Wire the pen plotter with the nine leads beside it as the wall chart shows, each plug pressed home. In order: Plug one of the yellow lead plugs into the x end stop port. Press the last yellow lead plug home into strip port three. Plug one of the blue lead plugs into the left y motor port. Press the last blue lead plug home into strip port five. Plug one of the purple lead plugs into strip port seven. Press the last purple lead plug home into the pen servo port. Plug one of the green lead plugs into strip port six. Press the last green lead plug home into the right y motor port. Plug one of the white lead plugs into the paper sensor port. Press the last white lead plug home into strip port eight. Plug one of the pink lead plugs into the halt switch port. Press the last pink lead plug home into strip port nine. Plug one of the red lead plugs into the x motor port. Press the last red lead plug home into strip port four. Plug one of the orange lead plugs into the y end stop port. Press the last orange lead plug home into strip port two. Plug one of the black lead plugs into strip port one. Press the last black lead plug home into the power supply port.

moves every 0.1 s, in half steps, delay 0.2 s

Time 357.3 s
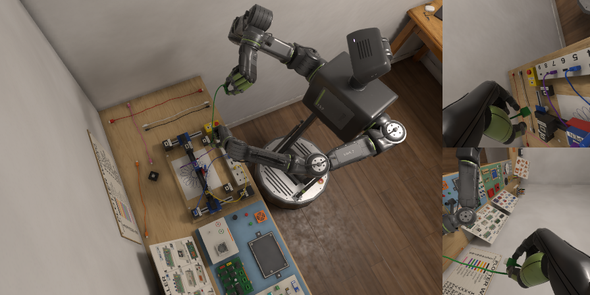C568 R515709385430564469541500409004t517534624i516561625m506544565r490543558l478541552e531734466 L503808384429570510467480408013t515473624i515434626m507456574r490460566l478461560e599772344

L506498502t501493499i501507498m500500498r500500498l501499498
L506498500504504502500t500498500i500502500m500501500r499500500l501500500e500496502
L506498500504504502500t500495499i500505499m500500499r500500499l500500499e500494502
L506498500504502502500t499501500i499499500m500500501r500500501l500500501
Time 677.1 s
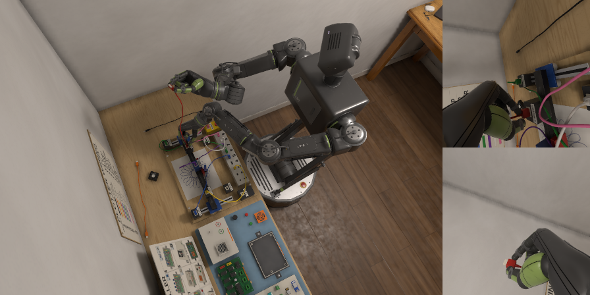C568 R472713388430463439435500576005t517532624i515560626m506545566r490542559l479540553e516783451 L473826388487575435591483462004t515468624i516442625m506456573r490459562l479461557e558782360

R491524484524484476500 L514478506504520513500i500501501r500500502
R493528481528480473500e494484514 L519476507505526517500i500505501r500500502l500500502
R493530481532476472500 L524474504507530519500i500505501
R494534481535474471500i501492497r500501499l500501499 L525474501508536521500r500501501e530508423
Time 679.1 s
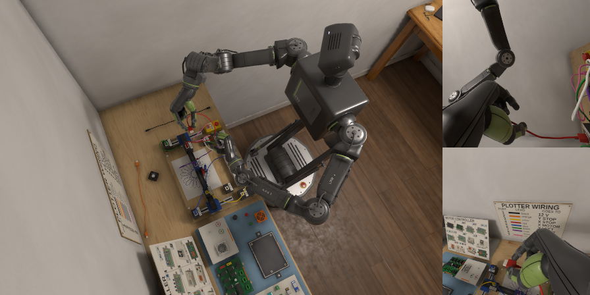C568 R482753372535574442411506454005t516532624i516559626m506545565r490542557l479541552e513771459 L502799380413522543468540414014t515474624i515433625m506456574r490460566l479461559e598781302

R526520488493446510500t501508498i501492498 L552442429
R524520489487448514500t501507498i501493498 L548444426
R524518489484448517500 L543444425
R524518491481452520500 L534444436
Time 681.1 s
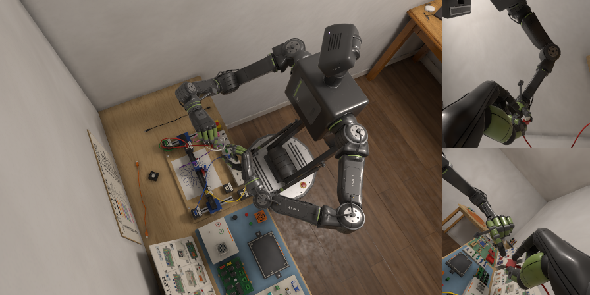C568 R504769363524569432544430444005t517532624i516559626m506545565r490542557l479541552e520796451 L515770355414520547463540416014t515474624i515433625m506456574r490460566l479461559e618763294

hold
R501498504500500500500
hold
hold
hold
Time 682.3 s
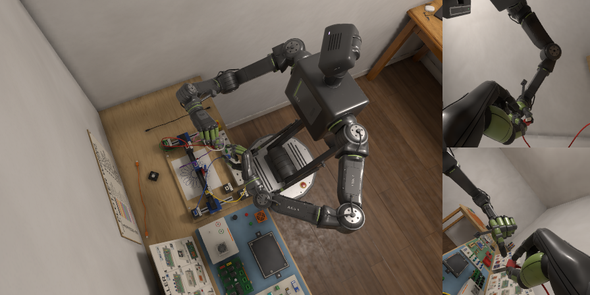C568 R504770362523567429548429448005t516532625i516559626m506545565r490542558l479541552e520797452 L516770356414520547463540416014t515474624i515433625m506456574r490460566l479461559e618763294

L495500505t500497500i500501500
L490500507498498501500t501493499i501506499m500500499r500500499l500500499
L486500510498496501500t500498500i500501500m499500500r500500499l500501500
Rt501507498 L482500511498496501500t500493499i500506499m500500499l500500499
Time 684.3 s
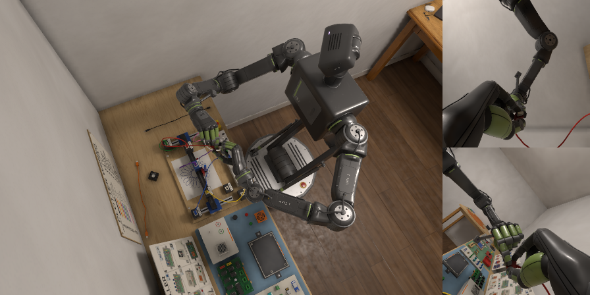C568 R504770363523567429548429448005t516532625i516559626m506545565r490542558l479541552e520797452 L506772360411521541468538413002t515466625i516441626m506456574r490460566l479461560e611764296

Lt501495498i501506498m500500499r500500499l500500499
Lt501491496i502510496m500500497r500500497l501500497
Lt501488495i502512495
Lm500500497r500500497
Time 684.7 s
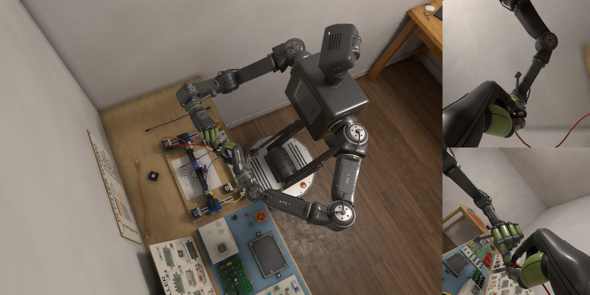C568 R504770362523567429548429448005t516532625i516559626m506545565r490542558l479541552e520797452 L506772360411521541468538413000t515464625i516443626m506456574r490460566l478461559e611764296

Lm500500497r500500497l501500497
Li502512496m500500497r500500497
Lm500500497r500500497
Lm500500497r500500497l500500498
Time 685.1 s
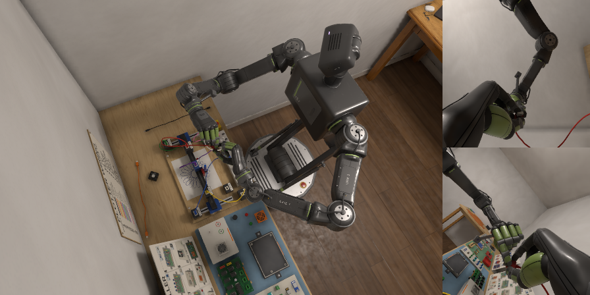C568 R504770362523567429548429448005t517532625i516559626m506545565r490542558l479541552e520797452 L506772360411521541468538413000t515463624i516443625m506456570r490460562l479461556e611764296

hold
Rt501506499i501495499 Lm500500497r500499497l500499498
Rt500502500i500498500
Rt500499500i500501500
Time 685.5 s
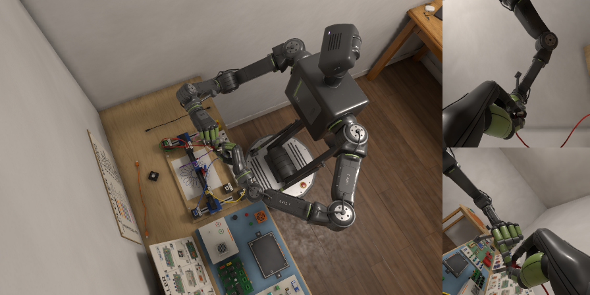C568 R504770362523567429548429448005t517532625i516559626m506545565r490542558l479541552e520797452 L506772360411521541468538413000t515463624i516444626m506456567r491460559l479461553e611764296

Rt500497500i499503500 Lm500499497r499499499l500499499
Rt500495499i499505499
Rt500496500
Rt500499500i500504500m500499503r500500502l500499502 Lr500498499l500499499
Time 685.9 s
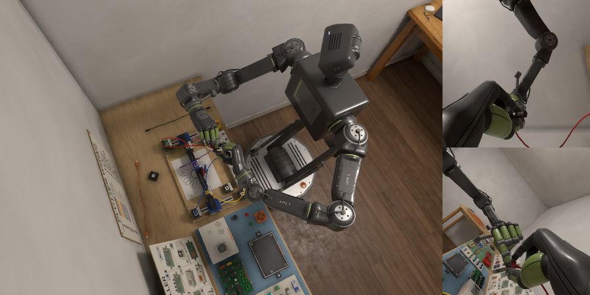C568 R504770362523567429548429448008t516530625i515561626m506545565r490542558l479541552e520797452 L506772360411521541468538413000t515464624i516444626m506455564r490459557l479459552e611764296

Rt499501500i500502500m500499505r500499505l500500503
Rm500501504l500499503
R501498502501496498500m500501504r500500503l500500503
R501496502505490495500m500500502r500500502
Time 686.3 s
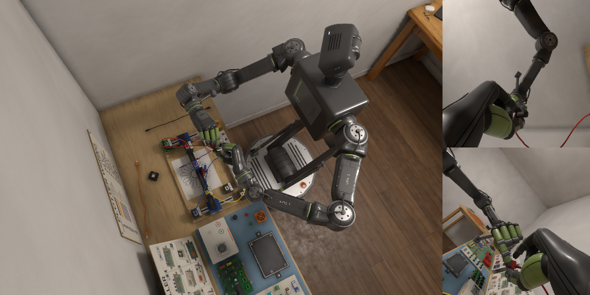C568 R504770362523567429548429448012t516528625i515566626m506544568r490541561l478541555e520797452 L506772360411521541468538413000t515464624i516444626m506455563r490457556l478458551e611764296

R498498501506488492500m500500502r500500502l500500502
R498498499507486490500m500500502
R497500497511482487500m500500502l500500501
R498498499511482487500r500499501l500500501
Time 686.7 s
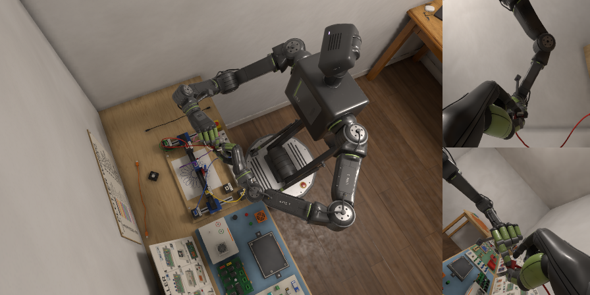C568 R504770362530568433548429449012t515528624i515566625m506544571r490541564l478540557e519794450 L506772360411521541468538413000t515464624i516444626m506455563r490457556l478458551e611764296

R498498499509484489500m500500501
R498498501507486490500m500500501r500499501
R500498500506488492500l501499501
R500500500507490494500m500499501
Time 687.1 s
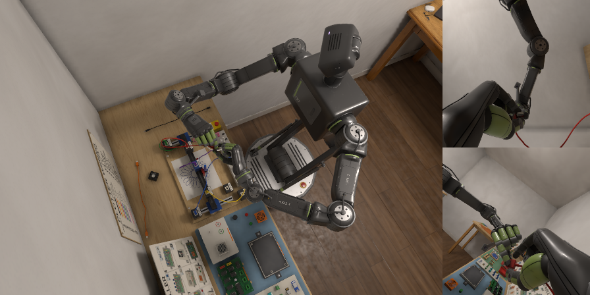C568 R503770362545569443548428450012t515528624i515566625m506544573r490540565l478540558e519786444 L506772360411521541468538413000t515464624i516444626m506455563r490457556l478458551e611764296

R501498502
L501498504
hold
hold
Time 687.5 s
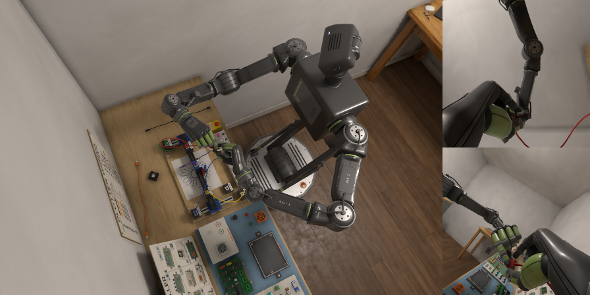C568 R503770361551569449548428450011t515528624i515566625m507543574r490540566l479539559e519779440 L506772360411521541468538413000t515464624i516444626m506455563r490457556l478458551e611764296

R503500503499498498500
R502502501t499505500i500495500
hold
Rt500505500i501495500
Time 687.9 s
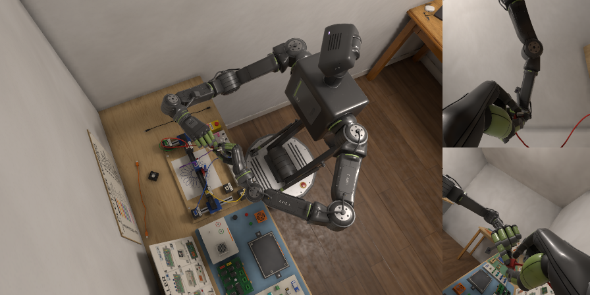C568 R503771361552569449548427451011t515528624i515566625m507543574r490540566l479539559e519779439 L506772360411521541468538413000t515464624i516444626m506455563r490457556l478458551e611764296

Rt500505500i500494500
R503498503498500501500t501503499i501496499
Rt501509497i501491497m500500498r500500498l500500499
R503498503t501514496i502486495m500500497r500500497l500500497 Lt502489497
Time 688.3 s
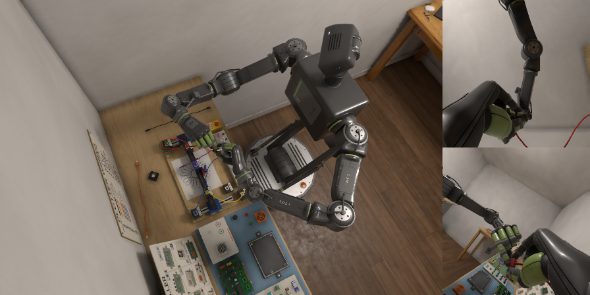C568 R503771361552569449548427451005t515532625i515561626m507543574r490540566l479539559e519779439 L506772360411521541468538413000t515464624i516444626m506455563r490457556l478458551e611764296

Rt501515495i502486495
Rt501514496m500500497r500500497
Rm500500497r500500497l501501498
Rm500500497l501501498
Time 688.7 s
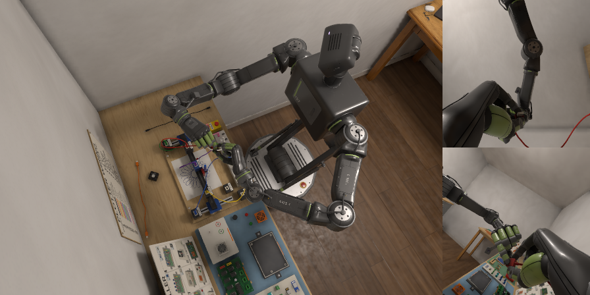C568 R503771361552568449548427451003t515533624i516560625m507543571r490540563l479539557e519779439 L506772360411521541468538413000t515464624i516444626m506455563r490457556l478458551e611764296

Rm500500497r500500497l501501498
Rm500500497r500500497l500500498
Lt501491498i501509497
Rm500500497r500501498l500500498 Lt500497499i500503499
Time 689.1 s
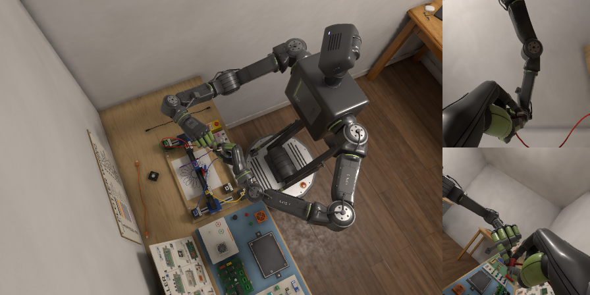C568 R503771361552568449548427451003t515533624i516560625m507544568r490540560l479540554e519779439 L506772360411521541468538413000t515464624i516444626m506455563r490457556l478458551e611764296

Lt500501500i500499500
Lt500503500i500497500
Rm500501498r499501499l500501499 Lt500505500i499495500
Lt500507500i499492500m500501505r500500503l500502504
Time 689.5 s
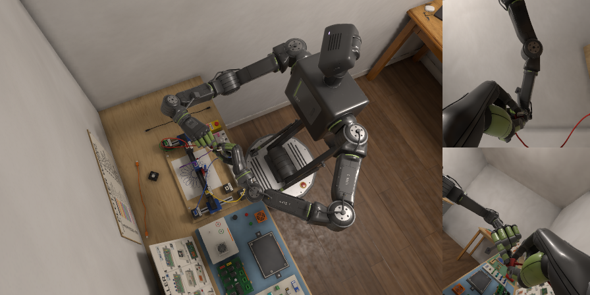C568 R503771361552568449548427451004t515533624i516560625m507544565r491541558l479540552e519779439 L506772360411521541468538413001t515465624i516442626m506455563r490457556l478458551e611764296

Lt500505500i499494500m500501504r500501504l500501503
Rr500501499l500501499 Lt500502500i500497500m500501508r500502507l501502506
Lm500500504r500501504l500500503
Lm500499504r500499503l500500503
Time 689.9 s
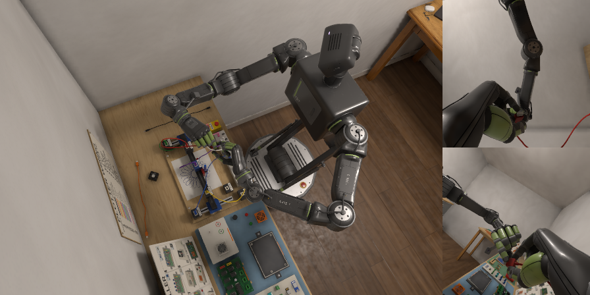C568 R503771361552568449548427451004t515533624i516560625m507545563r490541557l478541552e519779439 L506772360411521541468538413011t515471624i515435626m507456567r490458559l478460554e611764296

L503496503m500500502r500500502l500500502
L514494498m500500502
L526492490m500500502
L539490485m500500502r500500502l500500501
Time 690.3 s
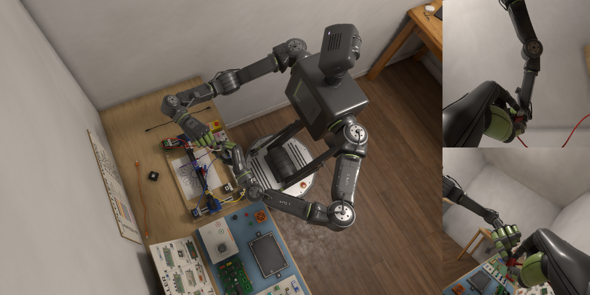C568 R503771361552568449548427451004t515533624i516560625m507545563r490542556l478542551e519779439 L507772360411521541468538413010t515471624i515435626m507456571r490458564l478460558e611764296

L541486484501498502500r500500502
L519480488502488508500m500500502r500501501
R504500505 L492472494504478515500r500501501
R503506510501502504500 L476470495507468519500l501501501
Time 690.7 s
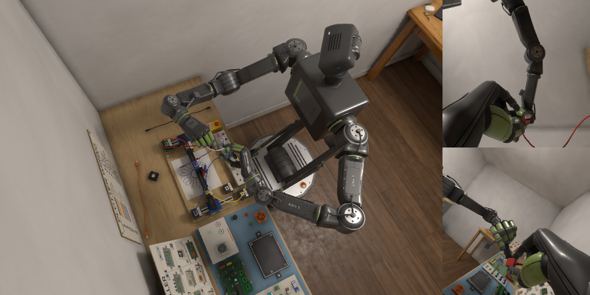C568 R503771361552568449548427451004t515533624i516560625m507545563r490542556l478542551e519779439 L514769356410519540469538413010t515471624i515435626m507456573r490459566l478460559e618763294

R504512513502506508500 L471468487507460519500
R509518516506508513500 L476474476508452514500
R513522517507510519500 L482482466509450508500
R515524516509514523500 L488496458506450498500
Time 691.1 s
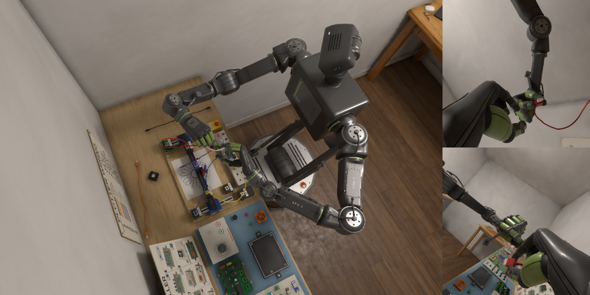C568 R503773362547571448550430449004t515533624i516560625m507545563r490542556l478542551e519782441 L508763352402506516487540409010t515471624i515435626m507456575r490460566l479461560e621769293

R515526516510518526500 L492508450504452491500
R518528518511520532500 L497522447503456480500
R520530517512522536500 L500534448501462473500e505516503
R521530517513524538500 L503544453498470465500e505488496
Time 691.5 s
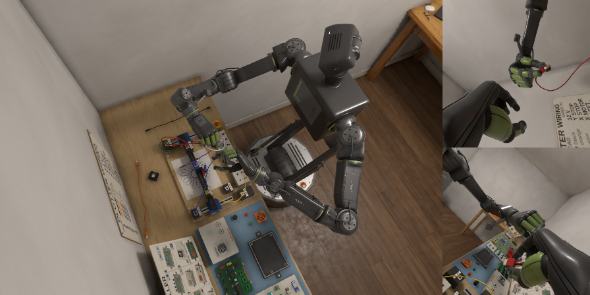C568 R506779365528582449555443438004t515533624i516560625m507545563r490542556l478542551e518791449 L506764341402510481521543412010t515471624i515435626m507456575r490460566l479461560e623785295

R523532514513526540500 L509554460497476459500
R525534514516526541500 L514558469496486455500
R524536512516526541500 L520560476495494454500
R526540511516526541500 L524560483495502454500
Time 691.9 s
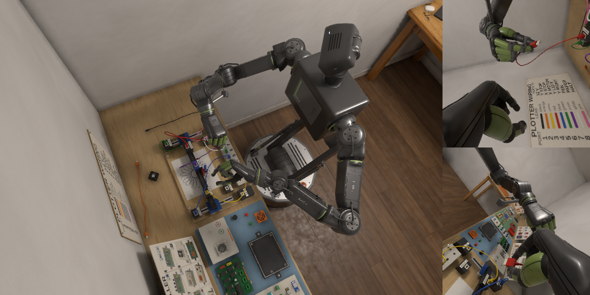C568 R509787368494590456555467423004t515533624i516560625m507545563r490542556l478542551e518796459 L507775330414534462549532419010t515471624i515435626m507456575r490460566l479461560e624784294

R530544510516526541500 L528558490498508455500
R534556511512520534500 L530550498497514461500
R539568512507516525500 L532542501499516467500
R543580511504508513500 L530536504499518473500
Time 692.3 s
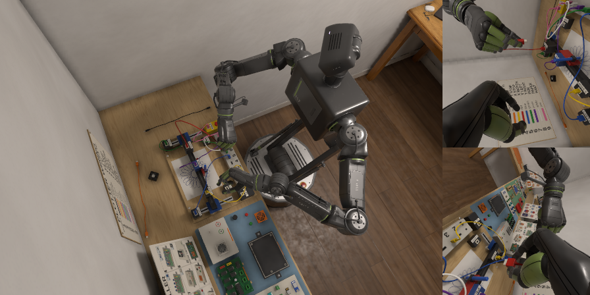C568 R513796371459587471545492411004t515533624i516560625m507545563r490542556l478542551e518798465 L513790326429559462554512417010t515471624i515435626m507456575r490460566l479461560e626775292

R545586510 L526528505500516477500
R540588509 L523520506499514482500
R535584507 L519514507501512487500
R528576504500500500500 L512508505500506494500
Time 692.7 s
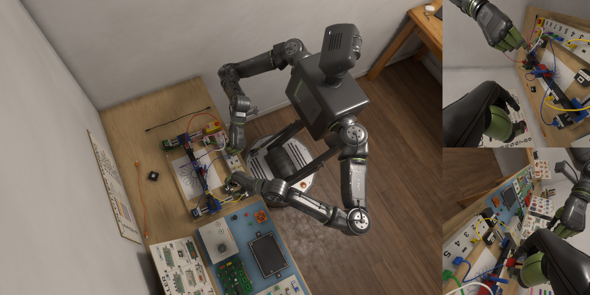C568 R522814373451584476541498409004t515533624i516560625m507545563r490542556l478542551e522807470 L519798327437572470545502411010t515471624i515435626m507456575r490460566l479461560e627773292

R520570505
R514558504
R507548504
R505538503
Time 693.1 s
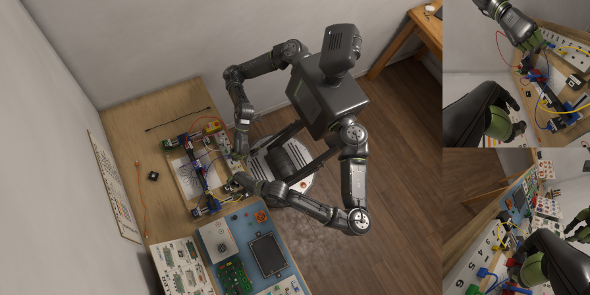C568 R527830373451584476541498409004t515533624i516560625m507545563r490542556l478542551e529816474 L521800327439574472541500409010t515471624i515435626m507456575r490460566l479461560e628773292

R502526501
R502514501
hold
hold
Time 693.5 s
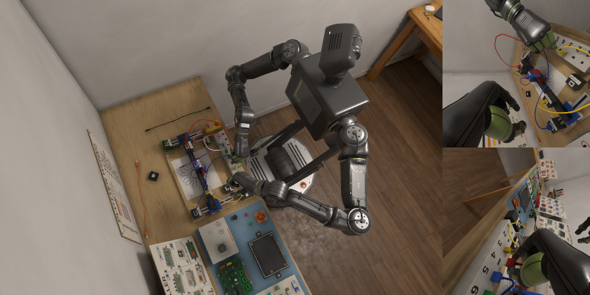C568 R528838373451584476541498409004t515533624i516560625m507545563r490542556l478542551e532820477 L521800327439574472541500409010t515471624i515435626m507456575r490460566l479461560e628773292

hold
hold
hold
R499496502
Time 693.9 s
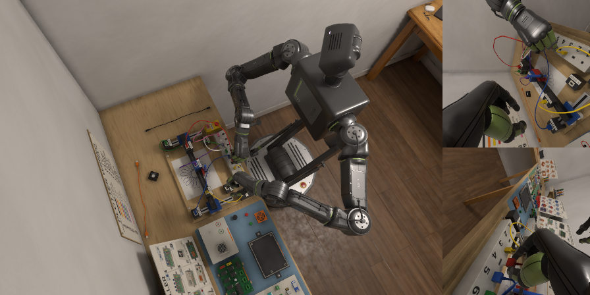C568 R528838373451584476541498409004t515533624i516560625m507545563r490542556l478542551e532820477 L521800327439574472541500409010t515471624i515435626m507456575r490460566l479461560e628773292

hold
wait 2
R501502502501502502500
R500506500
R502508499
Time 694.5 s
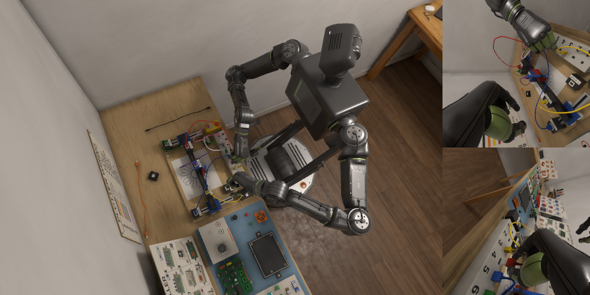C568 R527838373451584476541498409004t515533624i516560625m507545563r490542556l478542551e532820477 L521800327439574472541500409010t515471624i515435626m507456575r490460566l479461560e628773292

R502508499500502500500
R500508500501504502500
R501508502
hold
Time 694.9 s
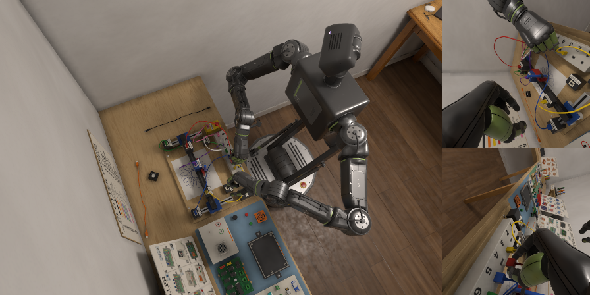C568 R527840372450583477539499408004t515533624i516560625m507545563r490542556l478542551e533821476 L521800327439574472541500409010t515471624i515435626m507456575r490460566l479461560e628773292

hold
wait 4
R501498502t501515495i502485495r500501499
R501500502498500499500
R501504502
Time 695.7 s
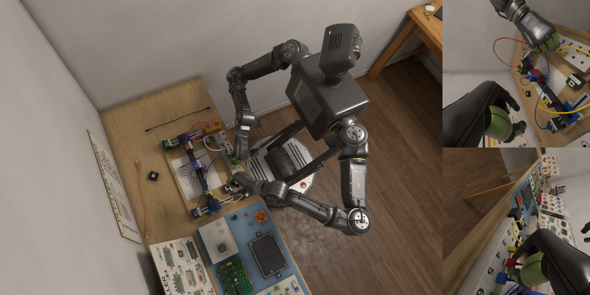C568 R527841372449583478539499408004t515533624i516560625m507545563r490542556l478542551e533822476 L521800327439574472541500409010t515471624i515435626m507456575r490460566l479461560e628773292

R499508504
R499506504i503485495
R501504504
hold
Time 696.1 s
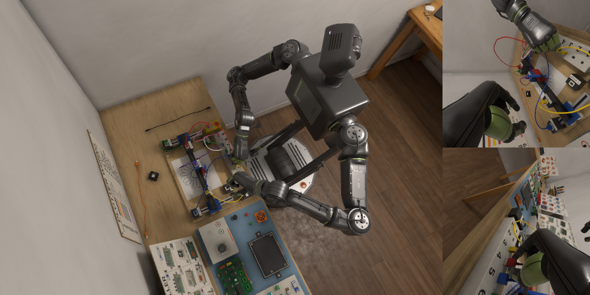C568 R527842372450583477539498408004t514534624i515560626m507545563r490543555l478542551e534822477 L521800327439574472541500409010t515471624i515435626m507456575r490460566l479461560e628773292

hold
hold
hold
hold
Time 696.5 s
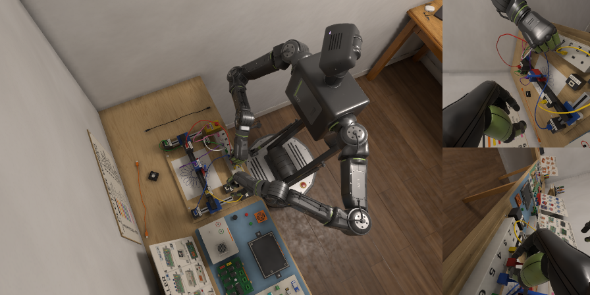C568 R527842372449583477539498408003t514534624i517560626m507545563r490543555l478542551e534822477 L521800327439574472541500409010t515471624i515435626m507456575r490460566l479461560e628773292

R499506504500506500500
R499508504498514499500t503517494i502482493
R502508506495518497500t503518494i502481493
R500508506495518497500
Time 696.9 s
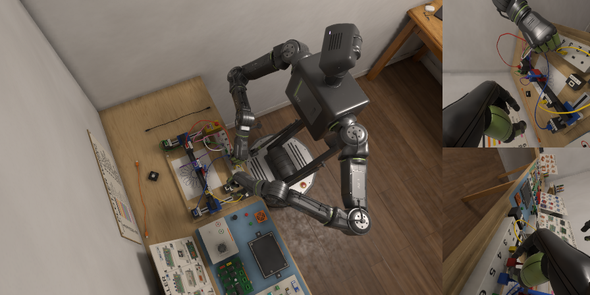C568 R527842372449583478536497407003t513534624i517560626m507545563r490543555l478542551e534823477 L521800327439574472541500409010t515471624i515435626m507456575r490460566l479461560e628773292

R500510506495514497500
R499512504498508499500
R499510504499506498500
R499510504501506498500
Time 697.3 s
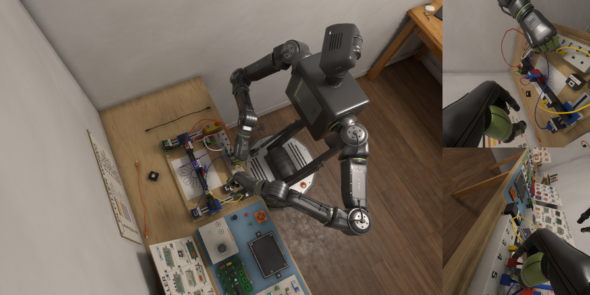C568 R527843373448583479526492404003t512535624i515560626m507545563r490543555l478542551e538826477 L521800327439574472541500409010t515471624i515435626m507456575r490460566l479461560e628773292

R500510506502500499500
R500510508502494499500
R500510506502498499500
R499510502502506499500
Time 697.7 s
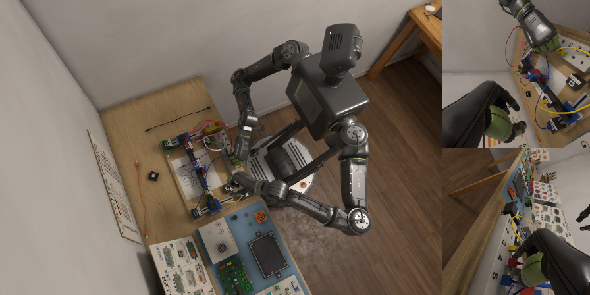C568 R527843373448583479525491404003t512535624i515561626m507545563r490543555l478542551e539827477 L521800327439574472541500409010t515471624i515435626m507456575r490460566l479461560e628773292

R499510504502502499500
R500508506502494499500
R500508506502496499500
R499510504502502499500
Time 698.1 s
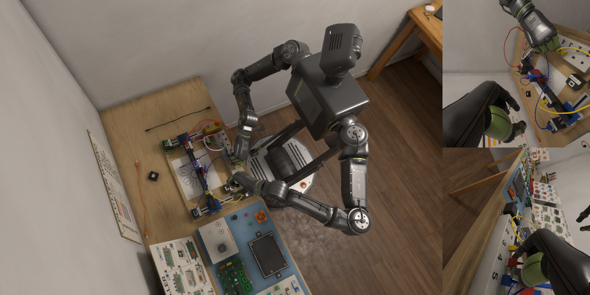C568 R527843373448583479525491404003t511535624i515561626m507545563r490543555l478542551e539827477 L521800327439574472541500409010t515471624i515435626m507456575r490460566l479461560e628773292

hold
hold
hold
hold
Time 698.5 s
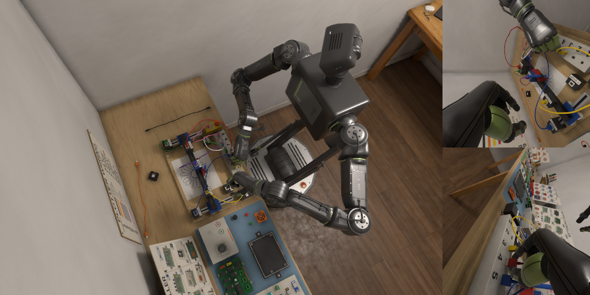C568 R527843373448583479526491404003t512535624i515561626m507545563r490543555l478542551e539827477 L521800327439574472541500409010t515471624i515435626m507456575r490460566l479461560e628773292

R500512506
R500514506
hold
R500514506501502498500
R502514506501498498500
R502514508502496499500
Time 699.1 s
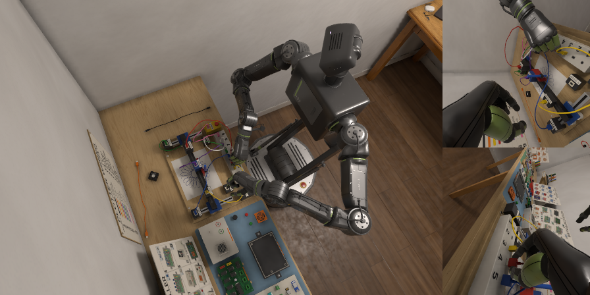C568 R527843373448582478526491404002t511535624i515561626m507545563r490543555l478542551e539827478 L521800327439574472541500409010t515471624i515435626m507456575r490460566l479461560e628773292

R500512506504500499500
R499512504503504497500
R499512504503500497500
R502512508502496499500
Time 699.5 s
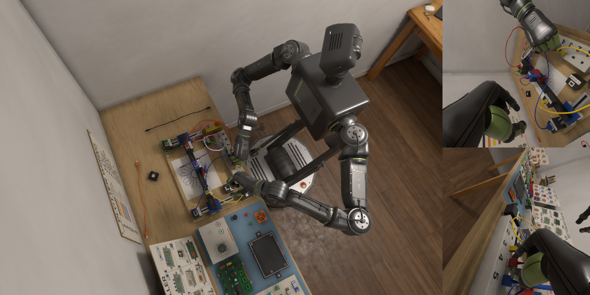C568 R527843373448582478527491404002t511535623i515561626m507545563r490543555l478542551e539827478 L521800327439574472541500409010t515471624i515435626m507456575r490460566l479461560e628773292

R502512508502498499500
R500512506502502499500
hold
hold
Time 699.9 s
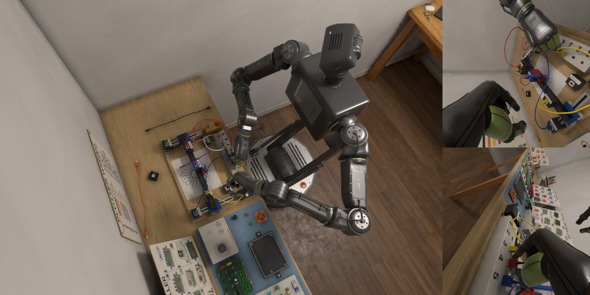C568 R528843373448583477527490404002t510535623i515561626m507545563r490543555l478542551e539827478 L521800327439574472541500409010t515471624i515435626m507456575r490460566l479461560e628773292

R501504502506498498500
R500498500508492500500
R500496500509490502500
R501498502507490502500
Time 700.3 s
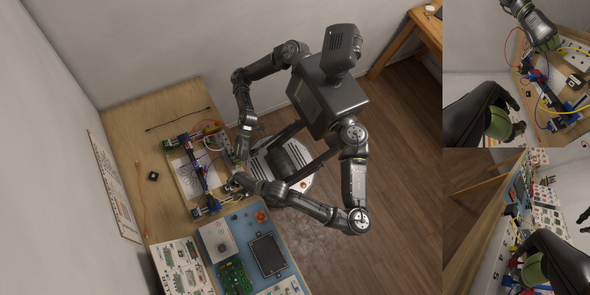C568 R528843373448583478527492404002t511535623i515561626m507545563r490543555l478542551e538826478 L521800327439574472541500409010t515471624i515435626m507456575r490460566l479461560e628773292

Rt504516495i503482493
hold
hold
Rt504516495
